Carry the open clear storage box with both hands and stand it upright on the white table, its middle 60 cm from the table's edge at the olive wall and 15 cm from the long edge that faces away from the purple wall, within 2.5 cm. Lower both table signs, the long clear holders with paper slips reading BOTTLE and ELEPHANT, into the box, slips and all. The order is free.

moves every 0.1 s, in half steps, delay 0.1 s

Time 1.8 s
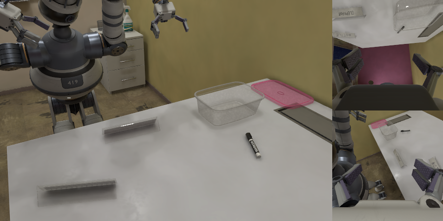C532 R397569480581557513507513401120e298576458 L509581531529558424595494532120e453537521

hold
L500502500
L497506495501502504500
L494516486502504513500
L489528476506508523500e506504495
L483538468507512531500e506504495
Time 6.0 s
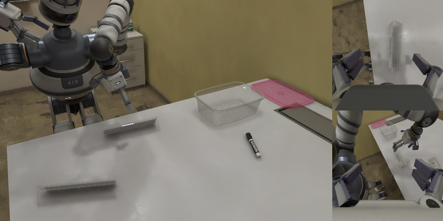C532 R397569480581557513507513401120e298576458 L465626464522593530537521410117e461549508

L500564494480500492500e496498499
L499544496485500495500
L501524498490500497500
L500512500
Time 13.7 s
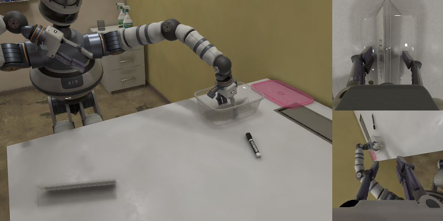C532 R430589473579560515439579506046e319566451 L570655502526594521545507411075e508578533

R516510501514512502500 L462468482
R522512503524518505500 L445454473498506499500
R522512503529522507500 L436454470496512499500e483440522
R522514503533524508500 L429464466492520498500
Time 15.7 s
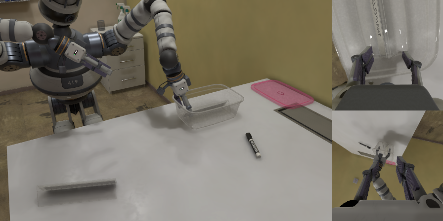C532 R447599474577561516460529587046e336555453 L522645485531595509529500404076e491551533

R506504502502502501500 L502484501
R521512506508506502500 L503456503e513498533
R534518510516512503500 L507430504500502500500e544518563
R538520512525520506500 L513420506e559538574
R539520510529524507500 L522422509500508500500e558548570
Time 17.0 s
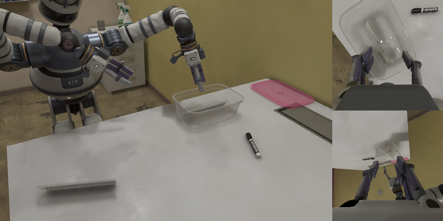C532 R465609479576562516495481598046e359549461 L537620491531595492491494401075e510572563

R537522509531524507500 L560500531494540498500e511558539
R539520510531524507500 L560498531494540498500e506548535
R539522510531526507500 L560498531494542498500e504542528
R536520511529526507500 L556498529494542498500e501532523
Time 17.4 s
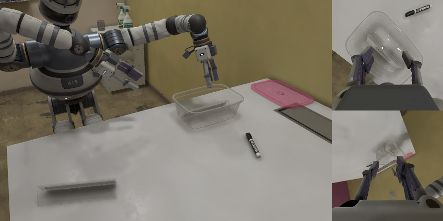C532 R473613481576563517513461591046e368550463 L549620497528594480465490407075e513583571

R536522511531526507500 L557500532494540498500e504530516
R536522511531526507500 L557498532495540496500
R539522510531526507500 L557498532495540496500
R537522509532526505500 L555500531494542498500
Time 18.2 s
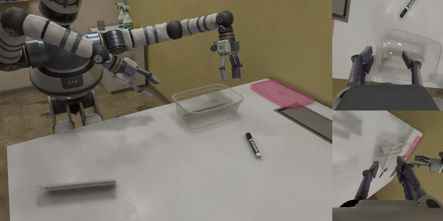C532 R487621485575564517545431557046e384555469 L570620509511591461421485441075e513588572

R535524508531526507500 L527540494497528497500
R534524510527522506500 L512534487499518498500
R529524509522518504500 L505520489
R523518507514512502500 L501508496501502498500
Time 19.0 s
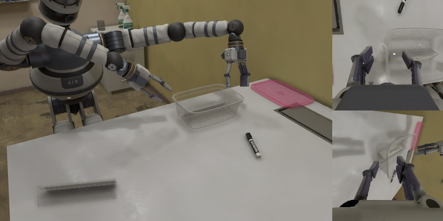C532 R498629488575564518559423526046e394563473 L576629508504590457410485459076e514588563

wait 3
Re496510486
Re494518477
Re494522473
Re495522475
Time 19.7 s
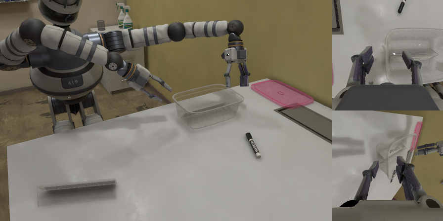C532 R498629488575564518559424526046e393564471 L576629508504590457410485459076e514588563

Re494526473
Re491534468
Re493542467
Re492550464
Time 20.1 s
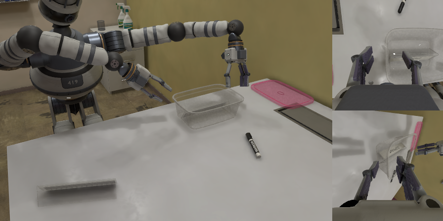C532 R498629488575564518559424526046e392570466 L576629508504590457410485459075e514588563

R502502499e496560465 L501504498500500500470
R516512501e508566481 L505518491e501506498
R534528506e526562504 L507538483e502508486
R547534510 L507548477
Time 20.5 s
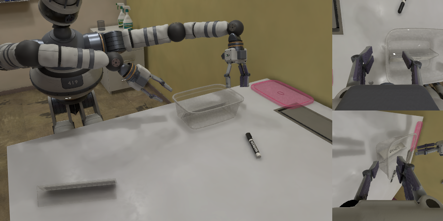C532 R498630488575564518559424526046e391580460 L576630508504590457410485459075e515589563

R548544513 L507558477
R543532511 L504546478
R537528509e529544528 L503540482
R524518505e518530518 L502524488
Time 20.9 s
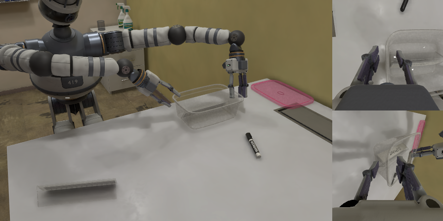C532 R507636490575564518559424526046e399590465 L577640503504590457410484459045e515591558

hold
hold
L499502502
hold
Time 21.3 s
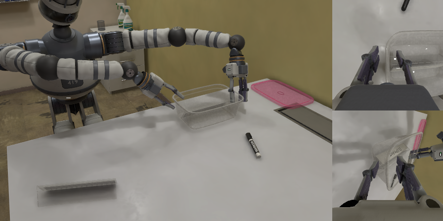C532 R510638490575564518559423526046e401593467 L578642501504590457410484459045e515592557

R500500500500500500460 L500500500500500500461
R500500500500500500460
R500500500500500500460
hold
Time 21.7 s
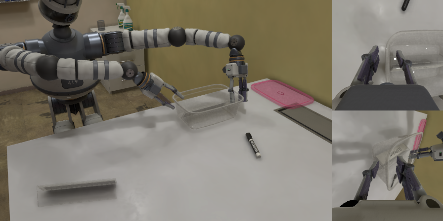C532 R510638490575564518559423526045e401593467 L578643501504590457410484459045e515592557

R500500500500500500469
hold
hold
hold
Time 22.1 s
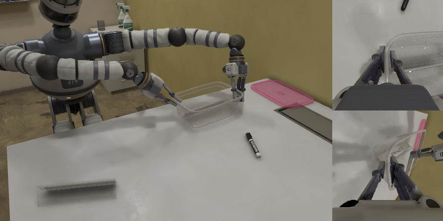C532 R510639490575564518559424526013e401594467 L577642502503590457410483459011e515592557

R502498501501500498500
hold
hold
R500468500 L502474499
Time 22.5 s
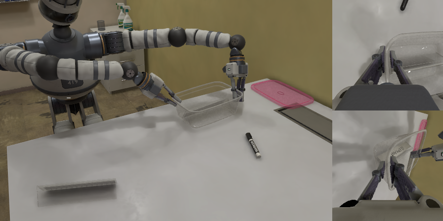C532 R510639490574564518559424526013e401594467 L577642502502590456410482459011e515592556

R492442498 L495448496
R472428489 L474434488
R448442480 L450448479
R426462469e427458436 L428468468
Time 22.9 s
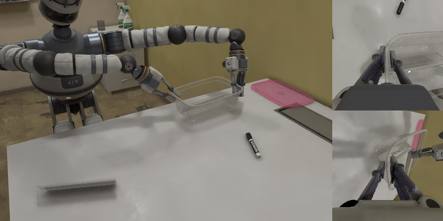C532 R508631490574565518560424526013e399588466 L575634501502590457410482459011e515589558

R410478465e418470431 L413486463
R403490462 L407498463
R402494464 L407500463
R402496464 L405500463
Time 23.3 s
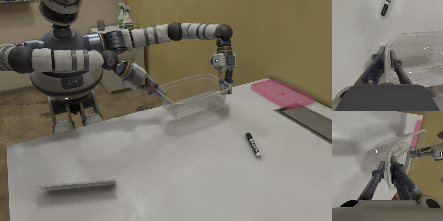C532 R492626483575564518559424526013e385581454 L560630494503590457410483459011e514590570

R402498464 L407502463
R403498462e405494461 L407502463
R403500462e402502464 L407502462
R403498462e400506470 L407502462
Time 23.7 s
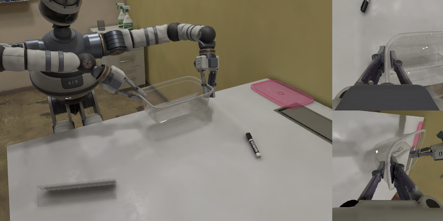C532 R474626476575564518559423526013e367577446 L541630487503590456410483459011e513591574

R402500464 L407502462
R404504465 L408508464
R412514467 L416516466
R433536473 L439540475
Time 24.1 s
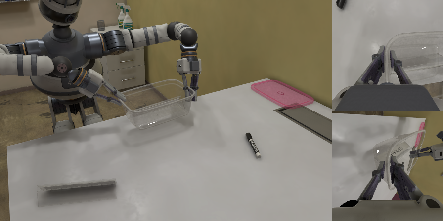C532 R453627468575564518559423526013e343579441 L520630479503590456410483459011e514588571

R459556483e461536492 L463560485e502498488
R481558492 L485562493e504512493
R492546498 L499550498e504514495
R498524501 L502530501
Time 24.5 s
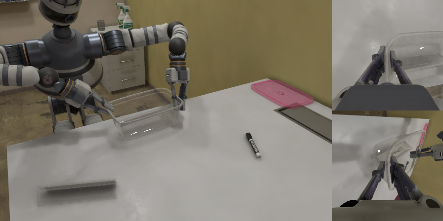C532 R446635465575564518559423526013e339584440 L513639476502590456410482460011e514589570

hold
hold
R500498500
hold
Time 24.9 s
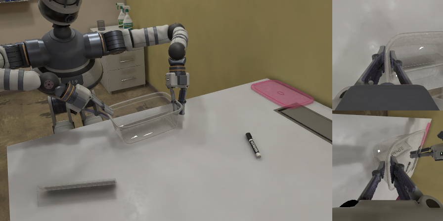C532 R446639465575564518559424526013e339585439 L513643477501590456410482460011e514591570

R500500500499498498540 L504504499
R500498500499498498540 L504510499
R500498500499498498540 L504514499
R500500500500500500540 L504512499
R502502501500500500525 L502508501502498494500
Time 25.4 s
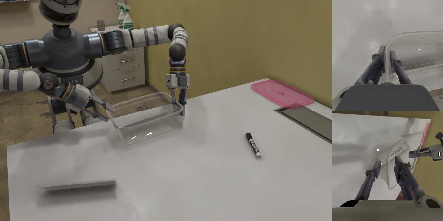C532 R446638465575564518558423527048e339586439 L513644476501590456410482459011e514591569

hold
hold
R501500498
hold
hold
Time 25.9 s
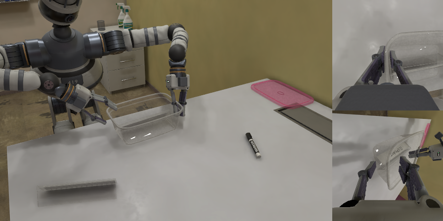C532 R446639465575564518559423526060e339586439 L513644477502590456411481459011e514591570

hold
R477480493500500500524 L500504500502498494535
R453460488
R439448482 L500502500
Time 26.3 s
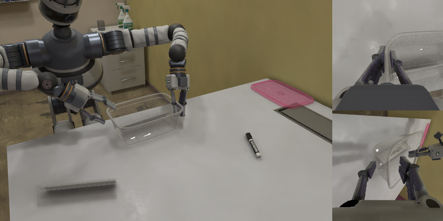C532 R443637464575564518559423526060e337585439 L513645477502590456411481459011e514591570

R442452478504504501500
R452460467509512505500
R461470457515520507500
R473482446520528508500e468502509
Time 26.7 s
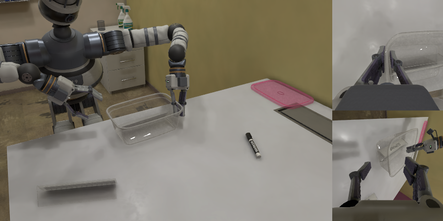C532 R433628459575564516561423521084e324582442 L513644477502590456411481459011e514591570

R479488439522532509500e477504508
R484494437524534511500
R488498436522534511500 L501496502
R492500435522536511500 L501476511501500498500
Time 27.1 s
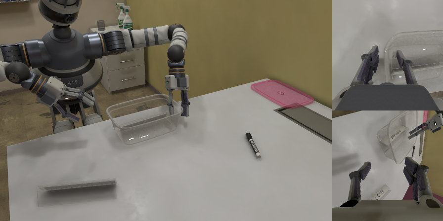C532 R429626448574566511567426496084e319582444 L513645477504590457411484458046e514591569

R495502434522534511500 L498456520
R495502434522534511500 L498438529
R497504434522534509500 L498436533
R494504436520536508500e511498497 L508438536503500505500
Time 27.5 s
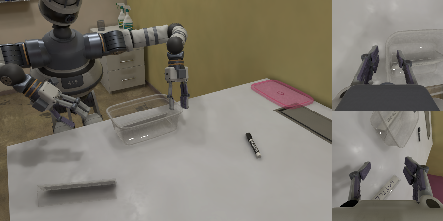C532 R428626435571570505568433470084e320580444 L513636481505590456410485458046e514591572

R494504436520536510500 L519446539504500507500
R492504435522536511500 L538460541505498512500
R495504434522534511500 L551476540505498512500
R493504433522534509500 L552490535503498511500
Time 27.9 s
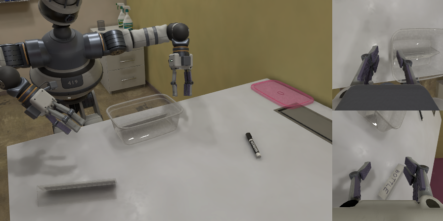C532 R426627423567575499562444445084e323580443 L518627488501591458412481457046e513592577

R492506435520534508500 L544496526504498507500
R490506436520536510500 L529500515
R491504434522536511500 L514500508
R491504434522534511500e538502493 L505500504
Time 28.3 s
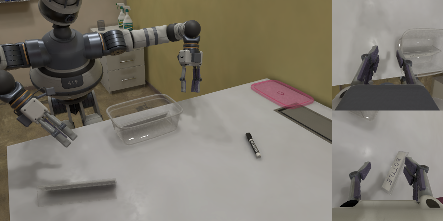C532 R425628410561579496550458425084e328579442 L525626493497592460413478456046e512593579

R492508435522534509500e540508491
R496514438520534510500e546510493
R500518439520536510500
R504532445520536510500
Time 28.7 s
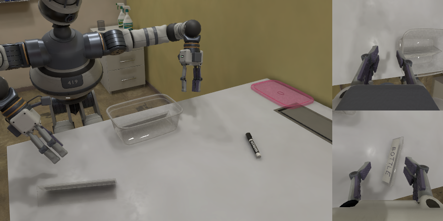C532 R423629398555584496534473410084e336579441 L526626493497592460413478456046e512593579

R511534451520534508500
R516540467517526507500
R518538480511520505500
R513528491505512504500 L500502500499500502500
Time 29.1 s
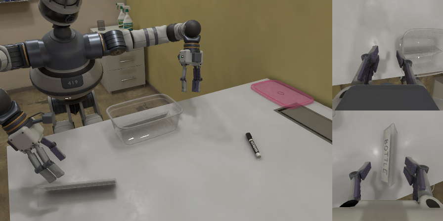C532 R425636390549587497516488402084e349583440 L526626493497592460413478456046e512593579

R507514496
R503504497
hold
hold
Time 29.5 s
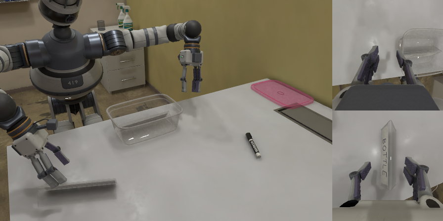C532 R427639389548588497512490401084e353585440 L526626493497592460413477456046e512593579

hold
R513526498
R528552496
R539576495
R540574493
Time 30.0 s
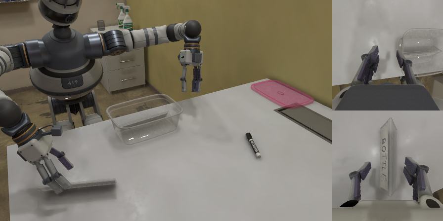C532 R430645388548588497513490401084e356588440 L526626493497592460413477456046e512593579

R533560495
R526544497
R513524498
hold
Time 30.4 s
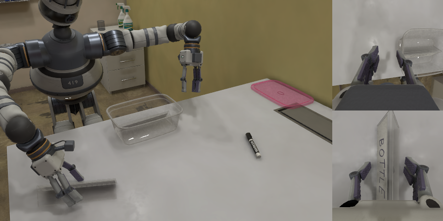C532 R436656388548588497513490401084e366597442 L526626493497592460413477456046e512593579

hold
hold
R501502498499500502467
hold
hold
